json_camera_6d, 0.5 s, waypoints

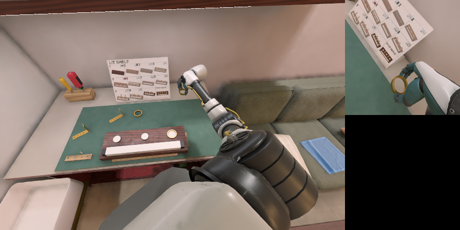R 72 -167 855, 0 61 79, -47 -70 54, 51, tips 15 14 124, 24 80 126, 6 80 125, -10 43 56, -22 42 51. Base. Head -38 52. Camera 711, -1 -61 -79
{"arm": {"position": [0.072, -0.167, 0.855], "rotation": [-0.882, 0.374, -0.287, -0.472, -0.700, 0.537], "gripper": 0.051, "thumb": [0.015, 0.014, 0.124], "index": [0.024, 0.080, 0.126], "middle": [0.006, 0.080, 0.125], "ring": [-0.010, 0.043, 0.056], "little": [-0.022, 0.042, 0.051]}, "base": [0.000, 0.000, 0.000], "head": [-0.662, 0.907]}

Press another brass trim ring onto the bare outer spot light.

{"arm": {"position": [0.063, -0.167, 0.851], "rotation": [-0.881, 0.382, -0.279, -0.472, -0.698, 0.538], "gripper": 0.036, "thumb": [0.016, 0.026, 0.123], "index": [0.023, 0.074, 0.125], "middle": [0.006, 0.073, 0.124], "ring": [-0.011, 0.043, 0.056], "little": [-0.022, 0.042, 0.051]}, "base": [0.003, 0.119, 0.231], "head": [-0.660, 0.907]}
